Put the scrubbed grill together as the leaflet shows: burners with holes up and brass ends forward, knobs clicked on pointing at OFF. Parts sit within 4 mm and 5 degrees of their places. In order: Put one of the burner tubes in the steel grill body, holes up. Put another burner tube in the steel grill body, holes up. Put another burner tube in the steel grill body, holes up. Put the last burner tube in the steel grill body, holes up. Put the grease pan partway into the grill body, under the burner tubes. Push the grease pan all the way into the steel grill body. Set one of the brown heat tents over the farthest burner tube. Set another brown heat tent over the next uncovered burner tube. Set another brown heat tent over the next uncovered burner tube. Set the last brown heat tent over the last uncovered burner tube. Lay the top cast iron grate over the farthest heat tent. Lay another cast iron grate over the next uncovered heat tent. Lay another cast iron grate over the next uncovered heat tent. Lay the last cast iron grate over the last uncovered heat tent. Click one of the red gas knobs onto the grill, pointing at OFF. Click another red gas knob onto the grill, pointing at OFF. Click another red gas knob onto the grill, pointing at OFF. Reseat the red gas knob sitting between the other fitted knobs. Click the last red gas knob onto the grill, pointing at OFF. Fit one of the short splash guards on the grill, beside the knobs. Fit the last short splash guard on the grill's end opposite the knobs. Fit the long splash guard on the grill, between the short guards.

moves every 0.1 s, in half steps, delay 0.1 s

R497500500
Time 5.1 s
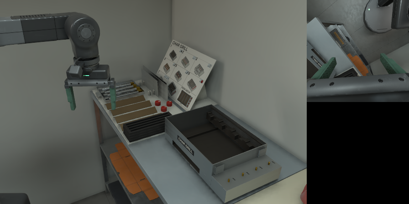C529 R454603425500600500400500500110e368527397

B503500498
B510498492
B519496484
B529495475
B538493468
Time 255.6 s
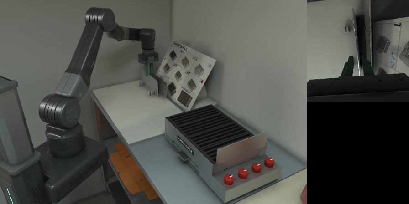C529 R490662620500600499590500544020e441565551

R498522496
R499506497
hold
hold
hold
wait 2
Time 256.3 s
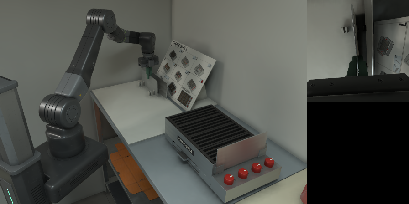C529 R490666620500600500590500544003e442566552

R498496499
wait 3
R499468497
R499438497
R499418497
R500410496500498500500
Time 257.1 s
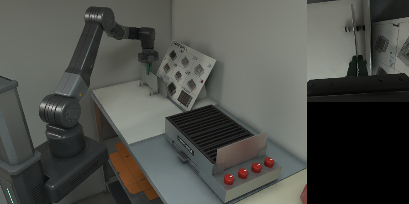C529 R490657620500600500590500544003e441563550

R506398483500494500500
R514396464500486500500
R529422428500472500500
R543458399500458500500
R550482385501452503500
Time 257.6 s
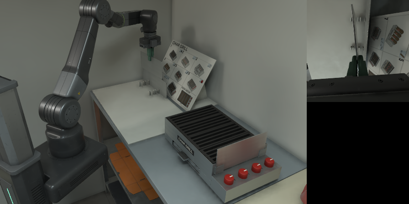C529 R495634609500600501581499559003e439553540

R549496382499452502500
R549502382500452500500
R547502381500452500500
R547502381500452500500
R548502384500452500500
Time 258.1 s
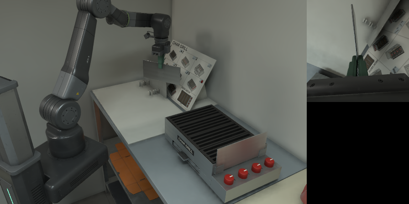C529 R509633577499600501546499589003e443543521

R549500382499452502500
R549502382499450502500
R548502384499450502500
R546502382500452500500
R546502382498452499500
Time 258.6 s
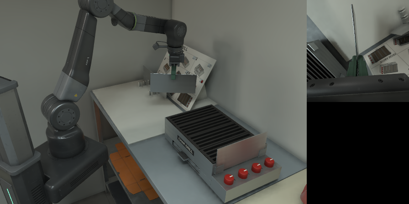C529 R523634544496600501500499600003e447539508

R546500387497454501500
R542500401497458501500
R536500414500464500500
R526500433500472500500
R517498451498480499500
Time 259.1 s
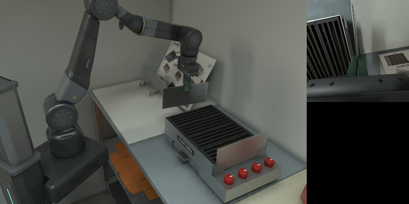C529 R534635517496600499461499592003e453539498

R509498475498488499500
R500498493
hold
hold
hold
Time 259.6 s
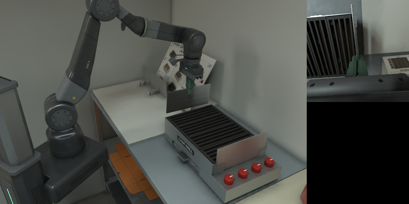C529 R536636512496600498455500589003e455540496

hold
hold
R494498501
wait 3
R499510497
R500522496
R504522498
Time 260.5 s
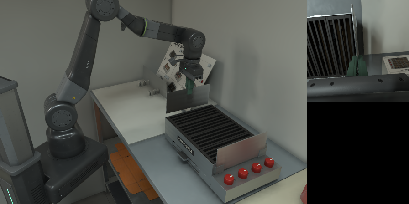C529 R536637512496600498455500589003e455540496

R504514500
R502510501501500498500
R497508501502500497500
R494510498503500495500
R493514496505500496500
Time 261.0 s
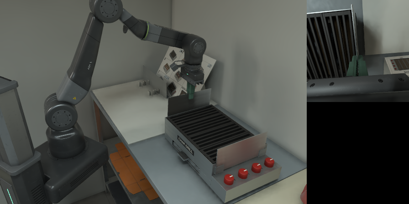C529 R538642512497600499455500589003e458541497

R495522497506500499500
R495528497504500500500
R497518498
hold
hold
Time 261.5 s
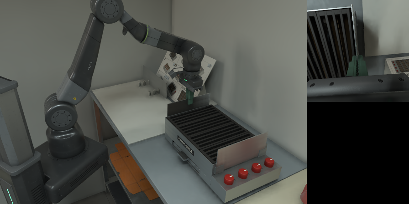C529 R537648511499600502455497589003e459542496

R497500501500500500517
hold
hold
hold
hold
hold
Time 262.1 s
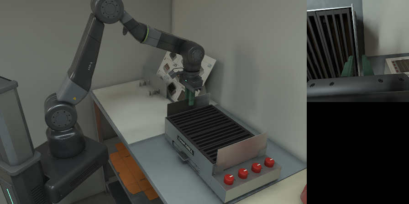C529 R537648511499600502455497589020e459542496

hold
hold
hold
hold
R497472498
R497446501500500500503
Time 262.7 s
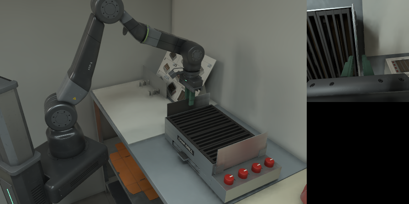C529 R537648511499600502455497589020e459542496

R490438512500502500500
R482446531500504500500
R471470564500506500500
R458498592500510500500
R452514605500512500500
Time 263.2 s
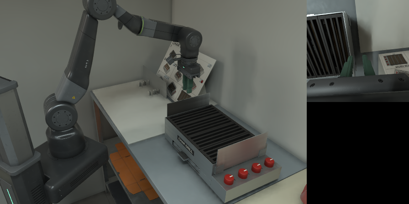C529 R534635519499600502458497591023e452538497

R451518606498512499500
R451520606498512499500
R451520604500512500500
R452520605502512501500
R452522605500512500500
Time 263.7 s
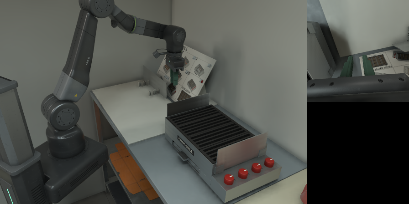C529 R521640548500600501469499595023e448540509

R452520605500512500500
R451520604500512500500
R453518600501512498500
R455518597501512498500
R460516586502510501500
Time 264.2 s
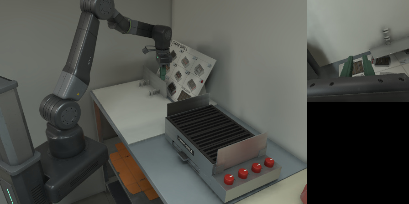C529 R508646577500600500480500598023e445545524

R467514574502508501500
R475510555500508500500
R480508539
R490502520
R497500505
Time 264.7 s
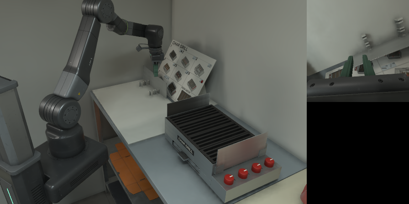C529 R500650596500600499488501599023e443551535

hold
hold
hold
hold
R500498496
hold
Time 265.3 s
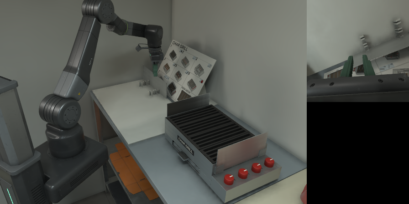C529 R499650597500600500488500599023e443552535

hold
hold
R498500515500520500500
R497502531500542500500
R495504544500558500500
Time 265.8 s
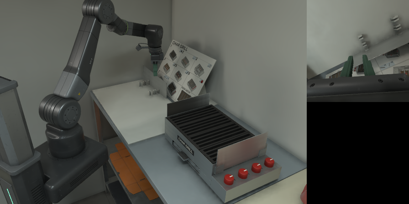C529 R499651599500600500498500600023e443552536

R494504551501568498500
R493504555501574498500
R492504557500576500500
R492506557502576501500
R493508555503574499500
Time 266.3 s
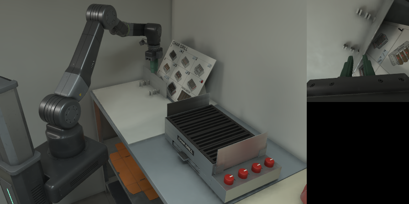C529 R498652614500600499561501579023e444560545

R495514544500564500500
R497522534500548500500
R497532519501526498500
R498540506
R499542497502502501500
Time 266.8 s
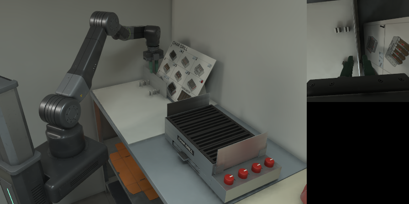C529 R497659624500600499589500545023e445569553

R499536497502500501477
R499522497
hold
hold
hold
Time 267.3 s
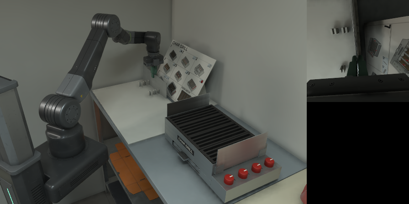C529 R497666624500600500589500545002e446572555

hold
R499468497
R499438497
R499416497
R499406497
R502390497
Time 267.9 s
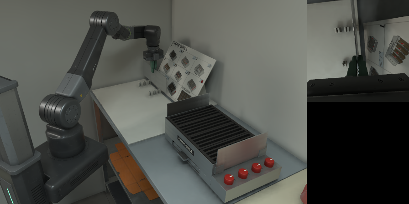C529 R497655624500600500589500545003e445568552

R508378488
R523388460
R541408431
R558438409
R565464397
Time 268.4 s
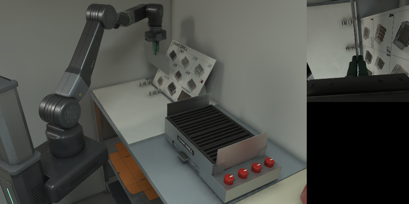C529 R502626616500600500589500545003e444559543

R567478391
R567482391500500500500
R567482391
R567482391500500500500
R567482391
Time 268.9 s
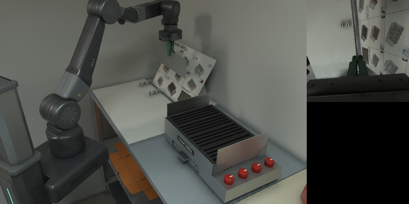C529 R521619587500600501589500545003e451550527

R566482393
R566484393500500500500
R567482391
R567482391
R566482393
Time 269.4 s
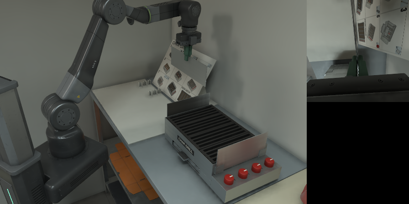C529 R541615557499600501589500545003e458547514

R566482393500500500500
R566482393
R566484393
R566482393501500498500
R566482393
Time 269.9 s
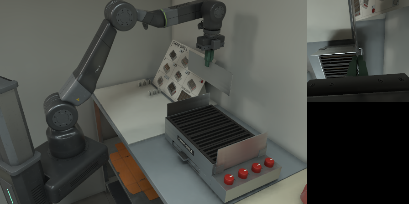C529 R560611527499600502589501545003e470551504

R563484393
R563494393
R563508398500502500500
R552544415
R538578436500500500500
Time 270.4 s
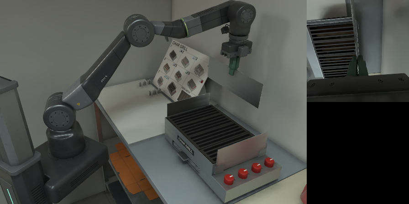C529 R579610497499600503589500545003e488564493

R518590464
R503586488
R496568500
R494548501
R496524500
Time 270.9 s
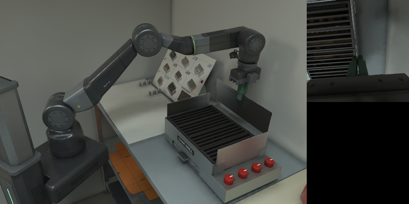C529 R585632488498600503589500545003e493569489

hold
hold
R497496501
hold
R496504500
R494514498
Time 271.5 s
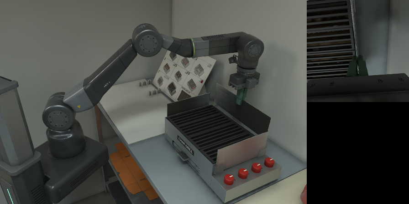C529 R585636488498600503589500545003e493569489

R495520497
R496516495
R495512492
R497508493498498499500
R498508496498500496500
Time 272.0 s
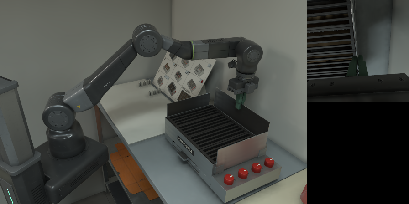C529 R584641487498600503589500545003e493570489

R496514500496500495500
R496520500498500496500
R496524500500500496500
R496520500
R496508500
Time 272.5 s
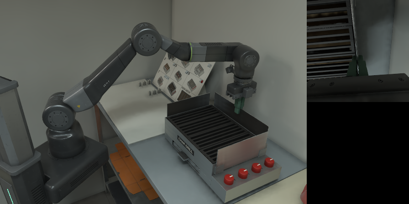C529 R584647487502600501589498545003e492568489

hold
hold
R498500499500500500517
hold
hold
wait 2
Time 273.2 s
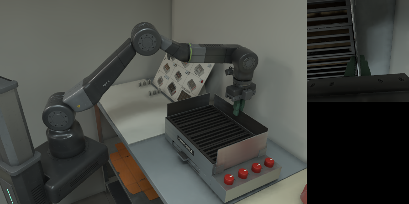C529 R584648487502600501589498545020e492568489

R496498500
hold
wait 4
R494496501
hold
hold
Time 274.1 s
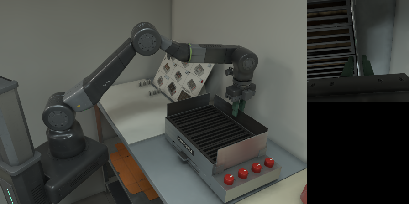C529 R584648487502600501589497545020e492568489

hold
R497472498
R490444494500494500540
R472436473500472500540
R456442450500448500540
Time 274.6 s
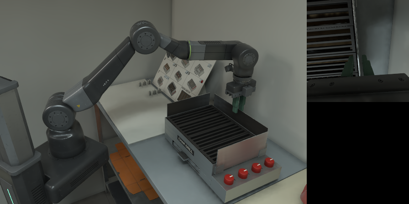C529 R583642487502600501588497547020e490566489

R440440431500430500540
R432436421499420502540
R428434419497416501540
R430434420497416501537
R430434420497416501500
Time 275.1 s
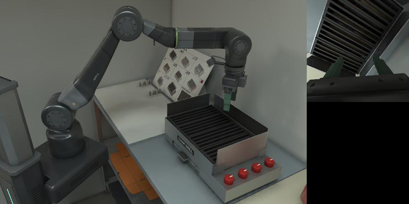C529 R567626468501600502541498591084e476551479

R432438421497418501500
R439444428497428501500
R448452441497438501500
R460462455499452502500
R471472467499466502500
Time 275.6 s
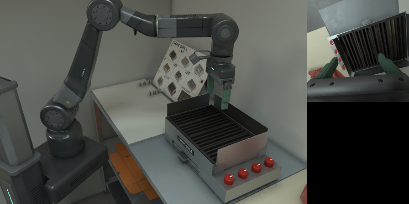C529 R551610448501600501470500595100e461541472

R485486483497480501500
hold
R498498503500500500500
hold
hold
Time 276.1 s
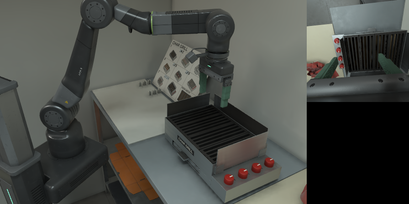C529 R547606444500600500455500589100e458539470

hold
hold
hold
hold
hold
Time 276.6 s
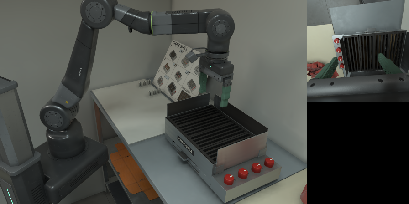C529 R547606444500600500455500589100e458539470

hold
hold
hold
hold
hold
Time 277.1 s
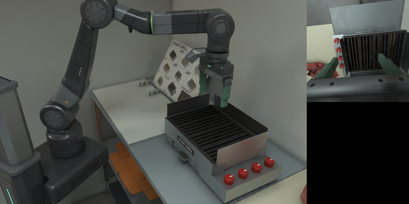C529 R547606444500600500455500589100e458539470

done
